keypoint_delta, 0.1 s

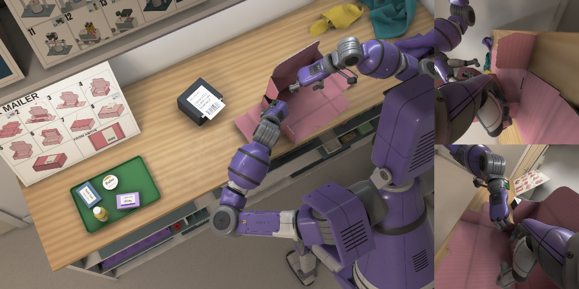R 317 1281 697, 2 100 1, -99 2 -14, 31, tips 16 16 107, 16 79 109, 6 44 74, -10 40 66. L 195 1338 658, -34 68 65, -89 0 -46, 0, tips 17 -37 105, 19 -52 107, 7 -45 63, -10 -43 56. Base. Camera 1367, 1 93 36, 100 -1 0

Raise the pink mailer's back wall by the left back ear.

R494455508496499483505499511t500499499i500499499m500500500r500500500 L500504500500501499500501499t503483489i504516488m500500500r500500500 B500500500
